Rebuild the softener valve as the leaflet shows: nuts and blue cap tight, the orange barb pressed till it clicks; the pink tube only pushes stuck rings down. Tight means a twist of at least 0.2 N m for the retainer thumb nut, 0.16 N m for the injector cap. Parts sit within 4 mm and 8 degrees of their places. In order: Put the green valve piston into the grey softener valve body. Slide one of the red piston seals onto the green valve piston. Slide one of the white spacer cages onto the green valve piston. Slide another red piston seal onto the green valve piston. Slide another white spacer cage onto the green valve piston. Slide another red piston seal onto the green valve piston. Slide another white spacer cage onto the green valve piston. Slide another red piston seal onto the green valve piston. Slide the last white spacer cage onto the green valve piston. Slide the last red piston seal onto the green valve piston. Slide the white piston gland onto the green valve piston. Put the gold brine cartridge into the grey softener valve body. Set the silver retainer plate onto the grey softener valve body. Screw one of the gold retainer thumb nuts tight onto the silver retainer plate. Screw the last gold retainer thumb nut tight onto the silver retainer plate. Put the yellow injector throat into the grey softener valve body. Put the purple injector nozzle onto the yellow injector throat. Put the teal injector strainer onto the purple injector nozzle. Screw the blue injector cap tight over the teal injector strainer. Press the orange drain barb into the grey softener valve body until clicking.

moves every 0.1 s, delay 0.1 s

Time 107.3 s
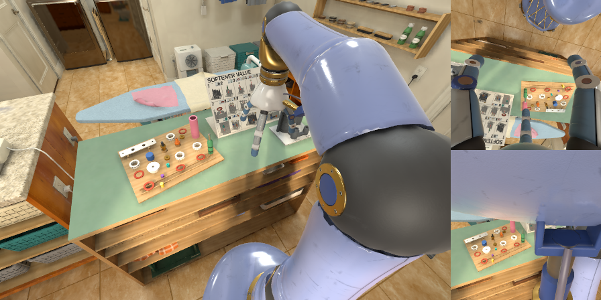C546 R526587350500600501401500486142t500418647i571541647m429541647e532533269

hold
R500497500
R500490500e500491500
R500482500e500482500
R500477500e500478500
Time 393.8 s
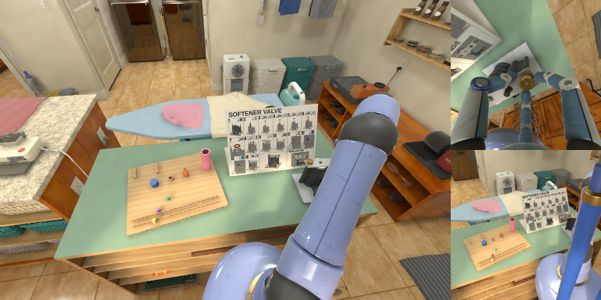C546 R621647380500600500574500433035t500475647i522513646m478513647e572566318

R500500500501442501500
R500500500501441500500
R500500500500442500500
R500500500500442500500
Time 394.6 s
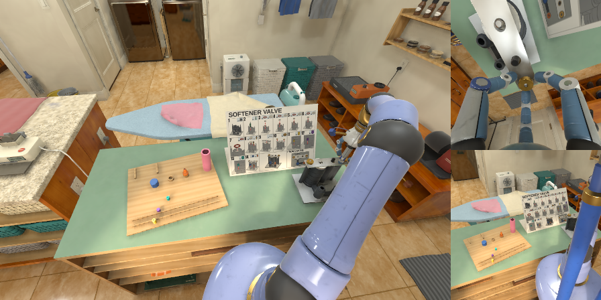C546 R621647380499600501562500578034t500475647i521513646m479513647e578566314

R500499501501442500500
R501499500501441501500
R499500500500442501500
R499500500501442500500
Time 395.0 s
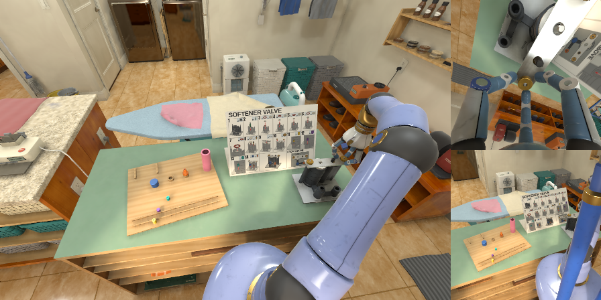C546 R621647380499600501479499598034t500475647i521513646m479513647e583567311

R500500500501442500500
R500500499500442500500
R500500500501442500500i502500501
R500500500501441500500
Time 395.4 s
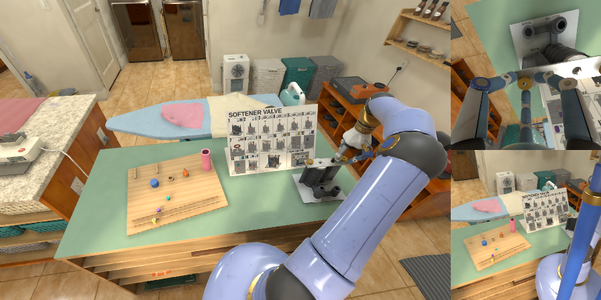C546 R621647380499600500408499538034t500475647i521513646m479513647e587569308

R500499500501441500500
R500499500501442500500e510506494
R500500500501442500500
R500500500501446500500
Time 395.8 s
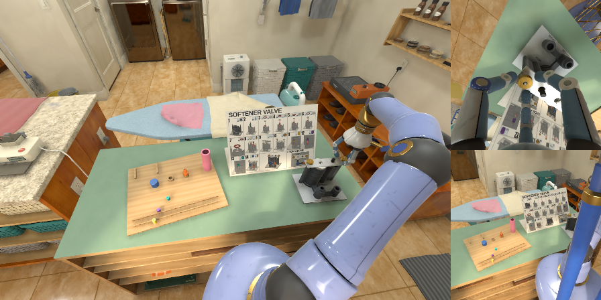C546 R621647380499600500412499453035t500475647i522513647m479513647e591572305

R500500500500466500500
R500500500500488500500
hold
hold
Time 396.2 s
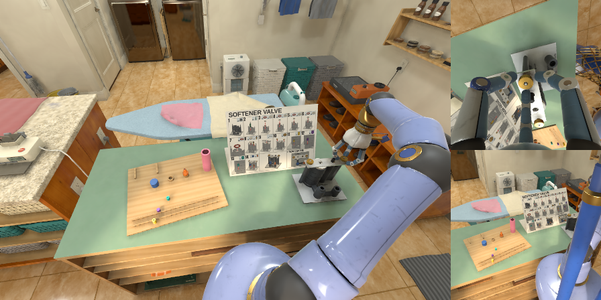C546 R621647380499600500438499422035t500475647i522513647m479513647e592573305

Rt500503500i497498500m502498500
Rt500505500i495497500m504497500
hold
Rt500505500i495497500m504498500
Rt500505500i495497500m504498500
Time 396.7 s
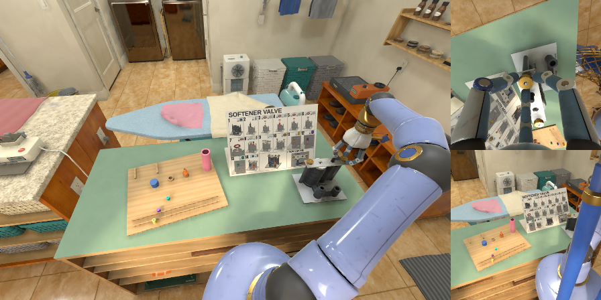C546 R621647380499600500438499422026t500479647i518510647m482510647e592573305

Rt500500499i499500500m504498500
Rt500499500i500500499m505497500
Rt500506497i492495496m506497497
Rt500515495i482489491m514492492
Rt500515494i481489490m515491490
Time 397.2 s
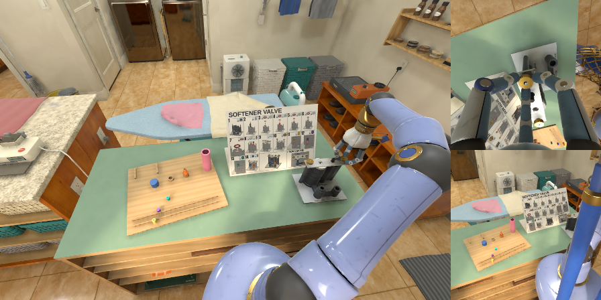C546 R621647380499600500438499422021t500481646i517510647m485508647e592573305

R500500500500504500500t500515493i480488489m517490489
R500500500500523499500t500516493i479487488m518490489
R500500499500544499500
R500500499500555500500t500517492i478486487m519490489e494495503
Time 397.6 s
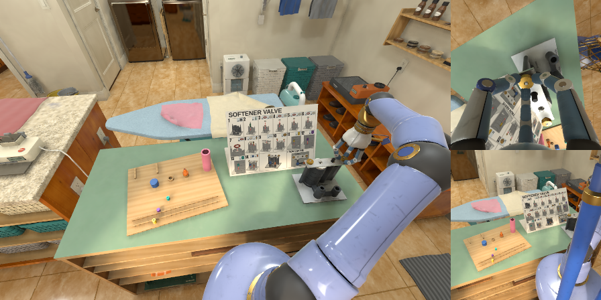C546 R621647380500600500421500438020t500482646i516510647m486508646e591572305

R500500499500557500500t500519490i476486485m521489487
R500500499499557500500t500521489i474485483m524488485
R499500499499557501500t500522488i473484482m525487483
R499500499500558500500i473486482m525485483
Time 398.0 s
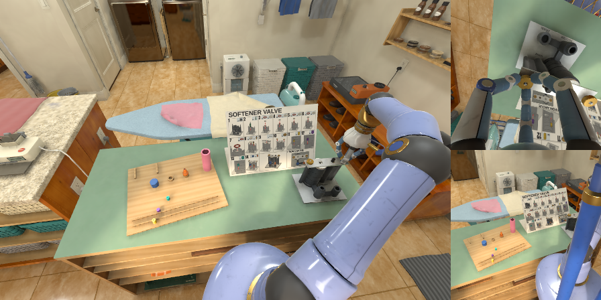C546 R621647380500600500402500518019t500481646i516508647m486509646e588569307

R499500499500557500500m524485483
R499500499499557500500
R499500499499557500500e493497505
R498500499500557500500
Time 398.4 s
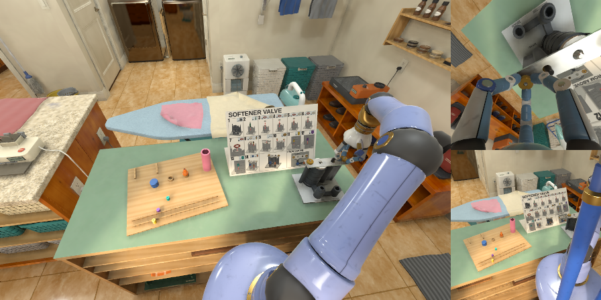C546 R621647380500600500458500591019t500482646i515508646m486509646e583567310

R498500499500557500500
R498500500499557500500i473487482m523484483
R498500500499556500500
R498500500500556500500
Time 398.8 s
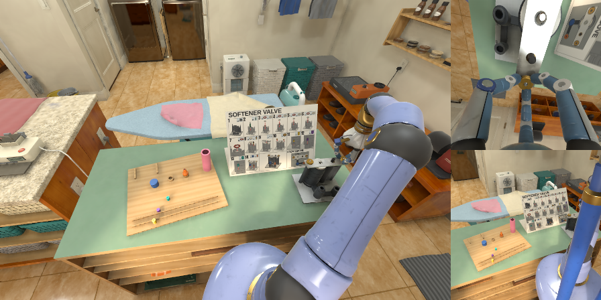C546 R621647380500600500531500595019t500482646i515509646m485509646e580566312

R498500500500557500500
R498500500499557500500
R498500500499557500500
R498500500500556500500e493500505
